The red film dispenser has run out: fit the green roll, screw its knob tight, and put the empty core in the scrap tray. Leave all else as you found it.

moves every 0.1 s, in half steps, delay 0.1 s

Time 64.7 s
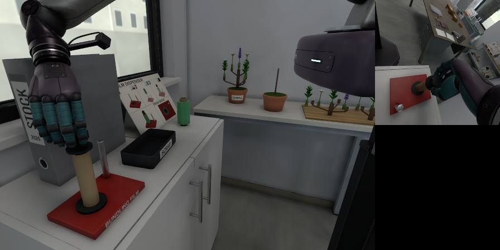C521 R447540342500600499547499412035t513522624i522572626m504572625r487566622l472569609e504445387

R504500502502576500500t501493500i500507500m500507500r500511500l500511500
R502498502500598500500t502493500m500507500r500510500l500509500
R502498500500616502500t502496500i499502500m500502500l500506500
R502498502500628502500t502500500l500502500
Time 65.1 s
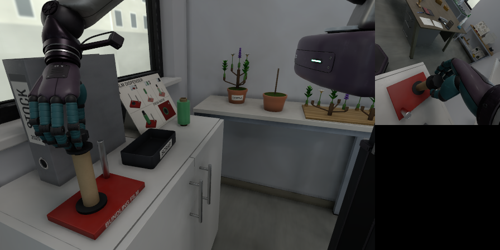C521 R447540342501600500514500401048t513515624i522578626m504579625r487576622l472578609e509438391

R504498502500634502500
R504498502500638502500
R504498502500640502500t500501500
R504498502500640502500
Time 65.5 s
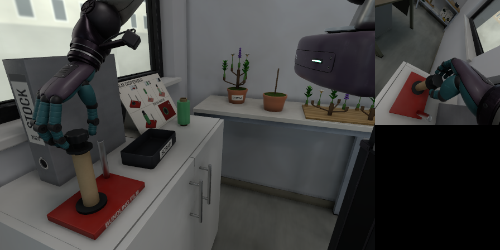C521 R447540342501600500445500417048t515515624i521578626m504578625r487578622l472580609e516426392

R504498502500640502500e495434371
R504496502500638502500
R504496504502634500500e488460327
R502496504502632502500
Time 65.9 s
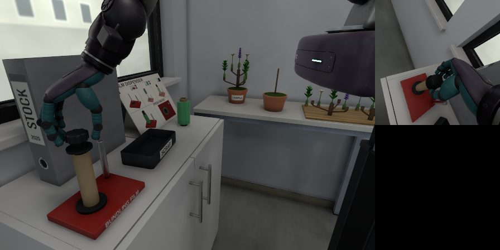C521 R447541342501600499402500479047t515516624i521578626m504578625r487578622l472580609e516415375

R502496504502632500500
R504496502502634500500
R508498501502636498500
R510502499502638496500
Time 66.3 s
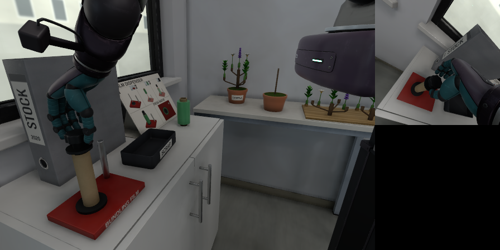C521 R446540343499600499414499551048t515516624i521578626m504578625r487578622l472580609e514413353

R510502497500638496500
R508502497500638496500
R506500494500638498500
R506500496500636498500
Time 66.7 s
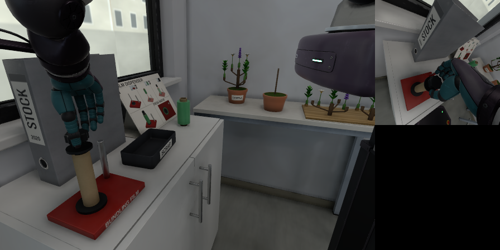C521 R447540343499600500473500596048t515515624i521578626m504578625r487578622l472580609e508422346

R506500496500630498500
R504500496498620498500
R504500498498598498500
R502500498498574500500
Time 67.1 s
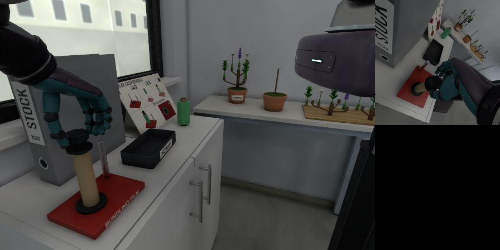C521 R447540343500600501545500589048t515515624i521578626m504578625r487578622l472580609e501434345

R502498500500546500500
R502498500
hold
hold
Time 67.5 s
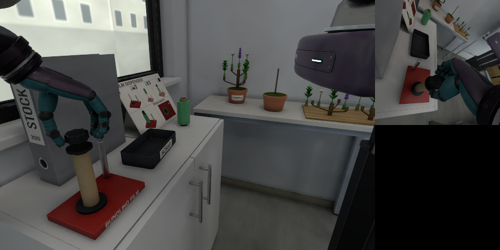C521 R447540342500600501572500570047t515516624i521578626m504578625r487578622l472580609e498440347

hold
R502498502500496500500t500509500i500489500m500490500r500490500l500489500
R502498502500488500500t500512500i500487500m500488500r500488500l500487500
R504498502500470500500t500505500i500494499m500492500r500492500l500493500
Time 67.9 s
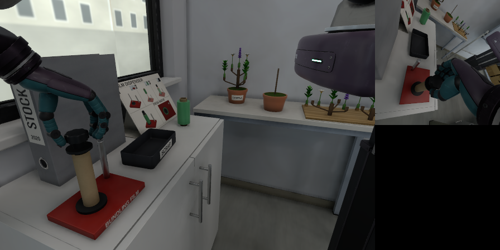C521 R447540342500600501572499570039t515518624i521572626m504573626r487573622l472574609e498441347

R504498502500450500500t501508498i500498498m500503499r500499500l500501500
R504500502500422500500t502522494i500491497m501501498
R504498502500398500500t502529492i500487497m501498498
R504498502500376500500t502530490i499485496m500495498
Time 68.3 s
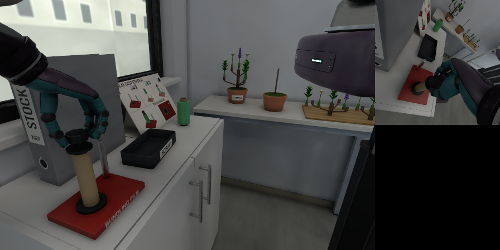C521 R447540342500600500548500588035t516521624i521571625m504571624r487569622l472571609e500437346

R506496504500364500500t501530490i499484495
R506498504500358500500t501533489i499480495m500491498r500497500l500496500
R504496504500356500500
R504496504500354500500e548432527
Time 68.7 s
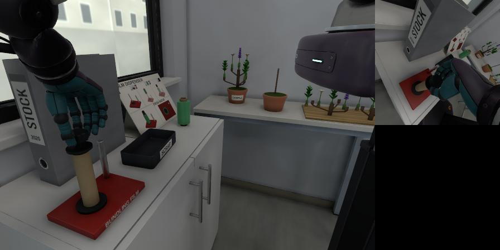C521 R447540342499600500476500597034t516522624i521571625m504570624r487568622l472570609e506425347

R504498504502354500500
R506498504502358500500
R506498504500362500500e527468570
R508498505500366498500e521488610
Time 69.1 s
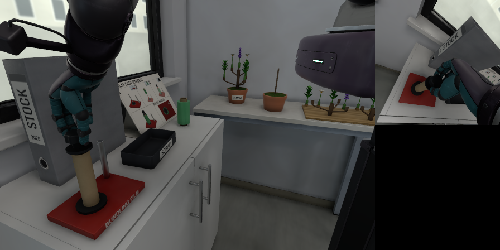C521 R447540342499600500413499550034t515521624i521570625m504570625r487566622l472568609e513415352

R508498505500366498500e516508645
R508498505500364500500
R506498504498362500500
R506498504498358500500
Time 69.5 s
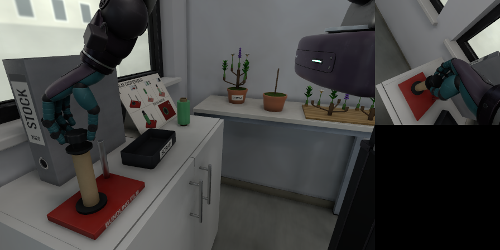C521 R447540342500600500403500477034t515522624i521571626m503570625r487566622l472568609e516414371

R506498506498356500500e500574616
R504498506500360500500
R503498508500370502500
R504496506498392500500
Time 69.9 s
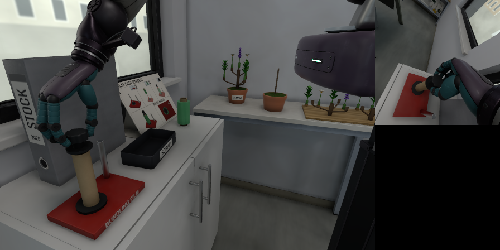C521 R447540342500600501448501415034t514522624i521571626m503571625r487566622l472568609e517424391

R504494506498418500500
R502492504498448500500
R502492504500472500500
hold
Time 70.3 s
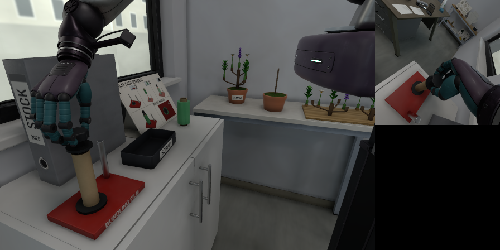C521 R448539342500600500490500401034t514523624i521572626m503571625r487566622l472568609e513433394

hold
Rm501490497
hold
R502494502
R502476502t505531489
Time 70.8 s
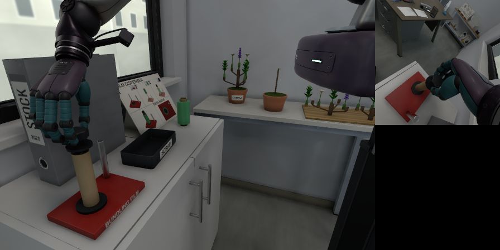C521 R447539342500600500493500400034t514523624i521572626m504571625r487566622l472568609e512434394

R504458502500504500500
R508442507500514500500
R513444513500528500500
R523462522500554500500
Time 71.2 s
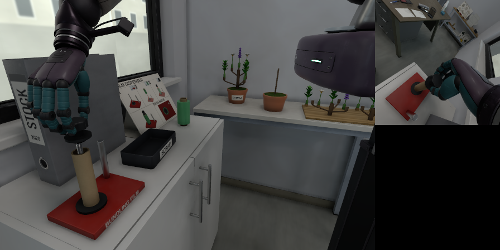C521 R448533343500600500489500401034t515523624i521572626m504571625r487566622l472568609e514430394

R532486528500576500500
R538508535500592500500
R542520537500600500500
R542530537500602500500
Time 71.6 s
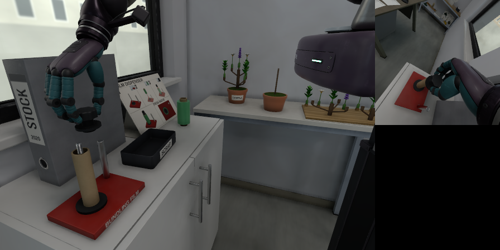C521 R452531347500600500450500413034t515523624i521572626m504571625r487566622l472568609e523420396

R542534539500602500500
R542536539502602500500
R542538539502602500500e503492492
R542538537502602500500e491504491
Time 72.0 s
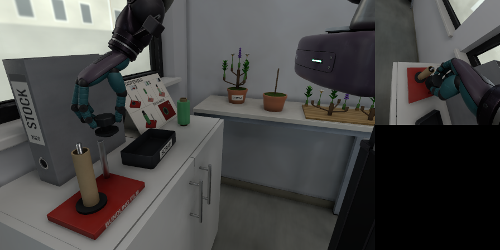C521 R458536353500600499411500455034t515523624i521572626m504571625r487566622l472568609e528415395

R543540539502602500500t503531490i499479494m501489496e478514493
R544540537502602500500e467522486
R542538537502602500500e459528481
R542538535502602500500
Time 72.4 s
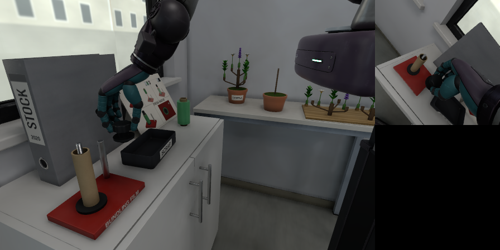C521 R465543359500600499401500511034t515523624i522572626m504571625r487566622l472568609e526416395

R542538535502602500500
R542540535502602500500
R540540535502602500500e451550483
R540540535500602500500
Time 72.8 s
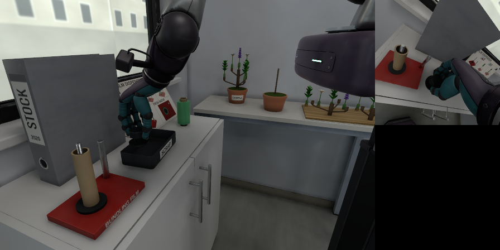C521 R471549365500600500422500563034t515523624i522572626m504571625r487566622l472568609e519422391

R540540535500602498500
R540540535500602498500
R540542535500602498500
R538546535500602500500e471566512
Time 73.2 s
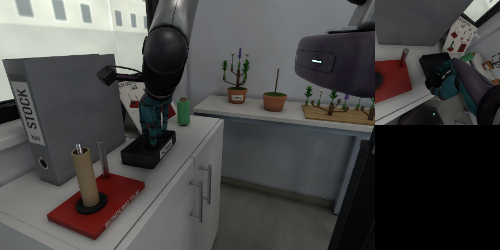C521 R478556371500600500469500595034t515523624i522572626m504571625r487566622l472568609e512430390

R538552535500600500500
R536564532500596500500
R534572530500586498500
R525570522500562498500
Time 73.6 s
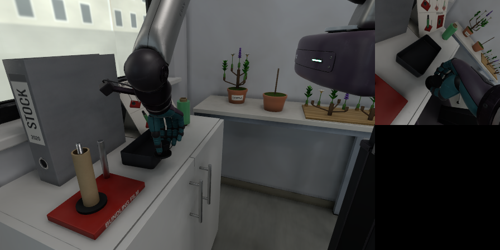C521 R484565377500600500524500597034t515523624i522572626m504571625r487566622l472568609e508440392

R515562513500536500500
R508550505
R504540500
R504526500
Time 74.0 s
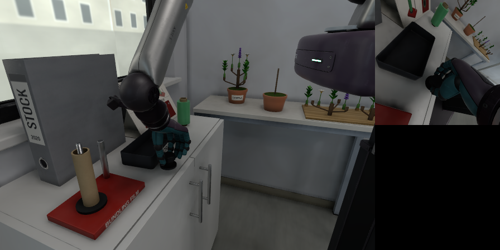C521 R486575379500600500544500590034t515523624i522572626m504571625r487566622l472568609e506451394

hold
hold
hold
Rt503523494i499485496m500492497
Rt501507499i500496499m500498499
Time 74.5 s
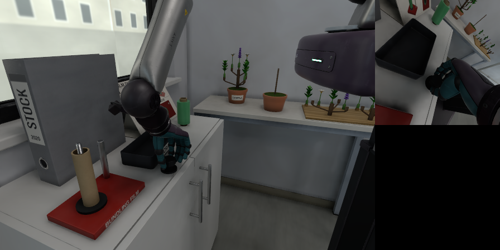C521 R486577379500600500544500590034t515523624i522572626m504571625r487566622l472568609e505453394

Rt500499500i500501500m500501500r500501500l500501500
Rt500497500i500504500m500504500r500504500l500504500
Rt500495499i500505500m500506500r500507500l500507500
Rt500485499i499515499m500517500r500518500l500517501
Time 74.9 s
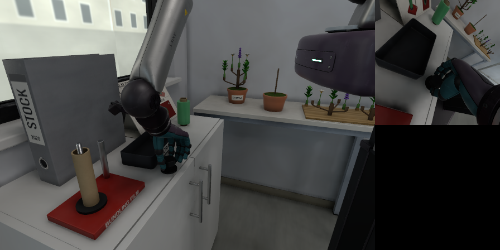C521 R486577379500600500544500590038t515520624i522574626m504573625r487567622l472569609e505453394

Rt500487500i499511500m500511501l501514500
Rt500492500r500511500
Rt500499500l501504499
Ri500499500
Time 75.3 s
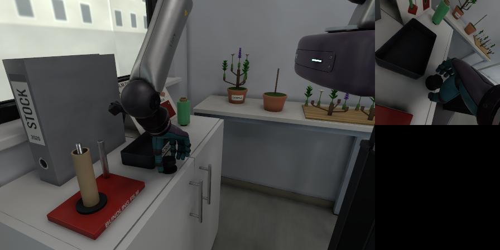C521 R486577379500600500544500590065t515507624i521586626m504586625r487585622l473585610e505454394

R500494500
R500476500
R500454498502500502500
R495428488505498508500
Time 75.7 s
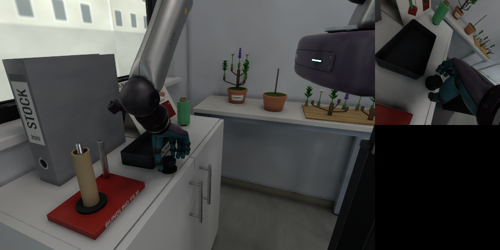C521 R486575379500600500544500590063t515508624i521586626m504586626r487586622l473588609e505453394

R486416471509494519500
R470422442516490535500e495442450
R455438419521484549500e477462418
R446456402526482560500e463484395
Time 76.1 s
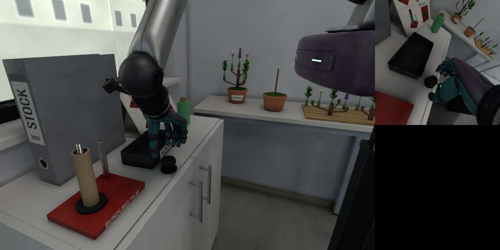C521 R482563374488599506541500591063t515508624i521586626m504586626r487586622l473588609e506443391

R443464396526480566500e458500381
R441466394523480570500
R443466396521480570500
R445466400519482569500
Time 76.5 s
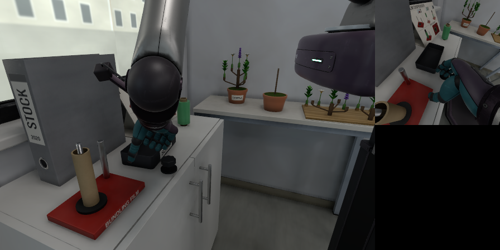C521 R471557358453587516531499595063t515508624i521586626m504586626r487586622l473588609e500441373

R448470408516482565500
R457474425512486555500
R468480444509488543500
R482486467
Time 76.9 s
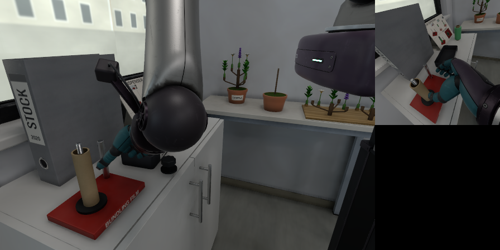C521 R462551343425564517522500598063t515508624i521586626m504586626r487586622l473588609e496446354

hold
hold
hold
R500500502t500503501m500499500r500499500l500499500
R488510505t500507501i500496500m500495500r500495500l500495500
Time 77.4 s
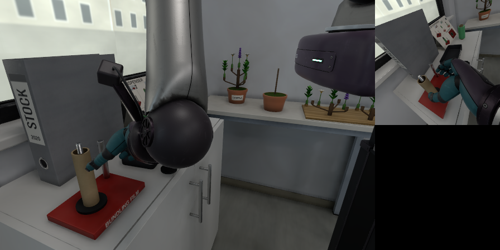C521 R460550340420558516520500598063t515508624i521586626m504586626r487586622l473588609e496448349

R472520506
R455530509498500502500t500504500i500496500m500495500r500495500l500496500
R447536511i500499500m500499500
R451536511t501512498i500493499m500496499
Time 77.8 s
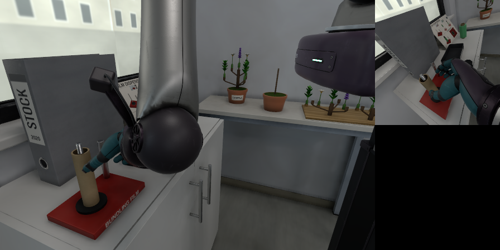C521 R456552341420557516520500598053t515514625i521582626m504581626r487581622l473583609e495450349

R459528509t500504499i500497499m500498499
R476518506t501512498i500492499m500495499
Rt500494501i500502501m500501501
Rm500501501
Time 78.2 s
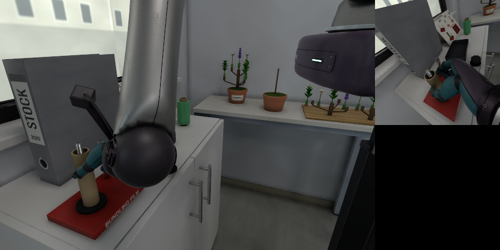C521 R448558342419557516520500598040t515522623i521576625m504577625r487579622l473582609e494455349

hold
Ri500501500
hold
Rt500512500i500487500m500487500r500488500l500489500
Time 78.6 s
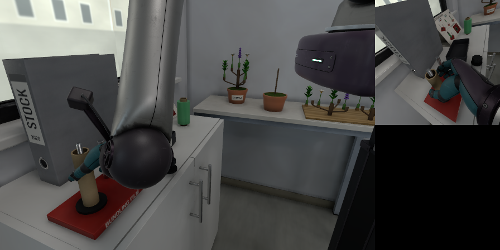C521 R448558342419557516520501598048t515515625i521579626m504578626r487579622l473582609e494455349

hold
Rt500512499i500488499m500488499r500487499l500489500
Rt500504499i500497499m500498499r500493499l500492500
Rt501512497i500495498m500498498
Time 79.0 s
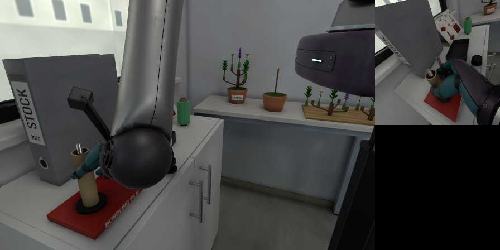C521 R448558342419557516520501598028t515524625i521567626m504568626r487566622l473570609e494455349

Rt501520494i500492497m500496498
R502486502i500490497
R502464502t501518495i499489497m501493498r500498500l500498500
R502436502
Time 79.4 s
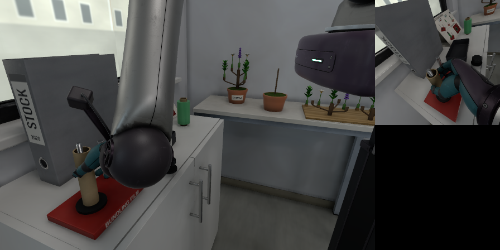C521 R448557342420557516520501598026t515527624i521568625m503569625r487564621l473565609e494455349

R502410500
R504394500r501498499e524416524
R502386502e528416526
R502384502
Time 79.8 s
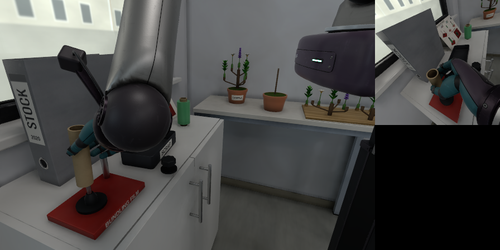C521 R448544342419557516520501598026t515527624i521567625m504568625r488562621l473564609e497445351

R502382502
R503386508500496496500
R507390516499490490500
R511418541498476476500
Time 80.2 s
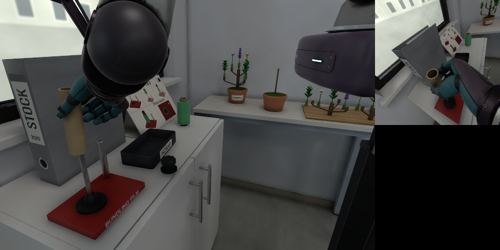C521 R448525342420558515519501598026t516527624i521567625m504568625r488562621l473564609e503430356

R518460567497460458500
R522506590500444442500
R525536600505436432500
R527556600509432428500
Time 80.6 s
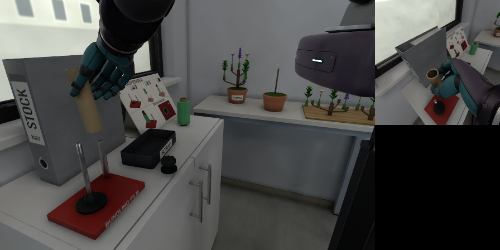C521 R450520352435576498497500600026t516527624i521567625m504568625r488562621l473564609e515415368

R528564598517432429500e543488577
R528572596523432431500
R526576596528432434500
R526580594534432436500
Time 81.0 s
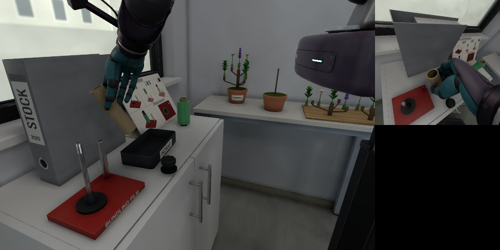C521 R456532368472595488460499592026t516527624i521567625m504568625r488562621l473564609e523411382

R526582592542432439500
R528586590548432443500
R528590588553432449500
R530590586557432456500
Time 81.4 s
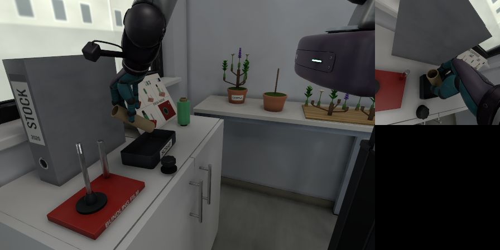C521 R461546383507599507428500570026t516527624i521567625m504568625r488561621l473564609e519417385

R532590584559434462500e443578490
R529582574556442470500e445580488
R526568560547452479500
R517546539533466486500
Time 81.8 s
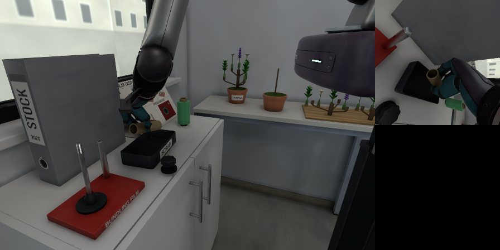C521 R466560398519588543409500540026t516527624i521567625m504568625r488561621l473564609e510428384

R511524521
R505510508
hold
hold
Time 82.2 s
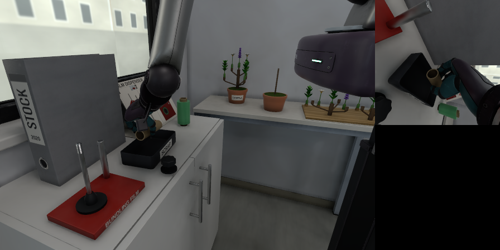C521 R468564402517582554405501530026t516527624i521567625m504568625r488561621l473564609e506435383

hold
R502522500
R502544500502498500500
R502568500
R500576500
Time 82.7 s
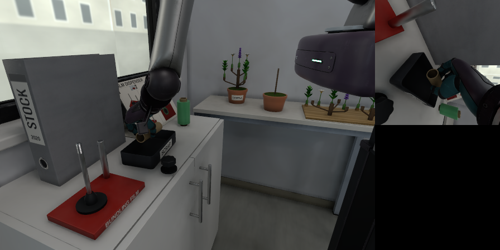C521 R468567402517582554404501530026t516527624i521567625m504568625r488561621l473564609e505437383

R500570500
R502554500e485556507
R502532500
hold
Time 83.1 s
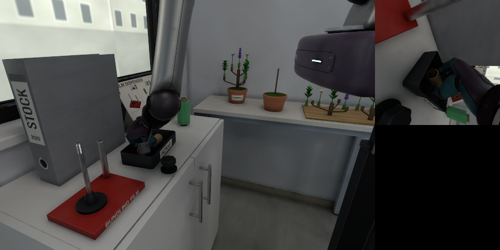C521 R467578402517582555404501529026t516527624i521567625m504568625r488561621l473564609e501448383

hold
hold
R502500500498500502500i500490498r499500500
hold
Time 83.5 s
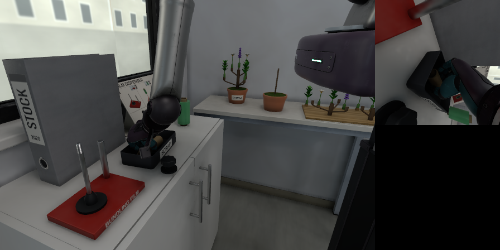C521 R467580402517582555404500529026t516526624i521567625m504568625r488561621l473564609e501450384

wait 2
R502498500500500500500t500509498i500495499m500497499
Rt500501500i499500500m500499500
Rt500498500i500502500m500502500r500502500l500502500
Rt500496500i500504500m500504500r500505500l500505500
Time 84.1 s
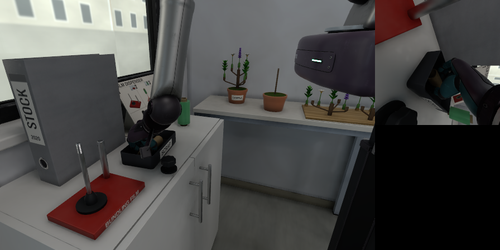C521 R467580402517582554404500529028t516525624i521568626m504569625r487562621l473564609e501450384

Rt500496500i500504500m500504500r500505500l500505500
hold
Ri500502500r500505500l500505500
hold
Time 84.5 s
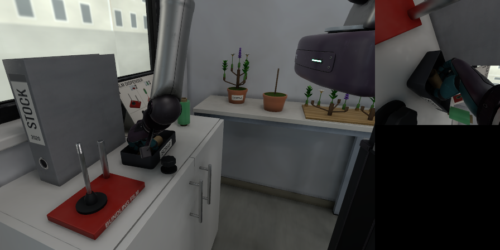C521 R467580402517582554404500529036t516521624i521572626m504572625r487567621l473569609e501450384

R502486500
R502462500
R504432504498498500500r500502500l500503500
R509406515496494500500r500502501
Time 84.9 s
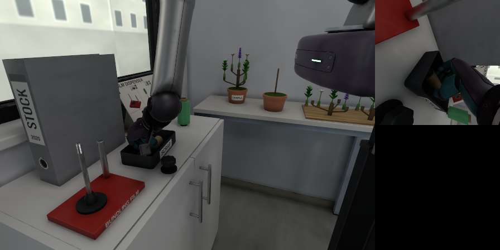C521 R467577402517582554404500529037t516521624i521573626m504573625r487571621l473573609e501449384

R517398539492482501500e563396542
R533408574484468505500t499500500r501501501
R545426601476456504500
R554446616472450502500r500501500
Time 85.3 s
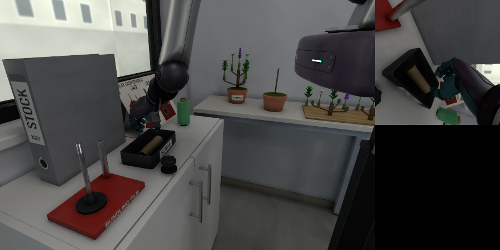C521 R470562409509585551402500518038t515521624i521573626m504573625r487573622l473575609e510433389

R556458616470448500500e682466660
R555466612472450498500e696492655
R553470606474452498500e713522648
R551472604476454496500e731558638
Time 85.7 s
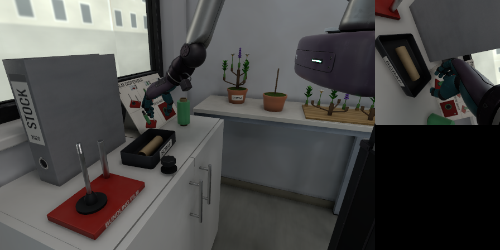C521 R477556426497593538401500490038t515521624i521573626m504573625r487574622l473575609e536425413

R549470608478454495500e742600624
R548466615478454493500e726626597
R550458626477452490500e684638568
R553456634473448490500e621632544
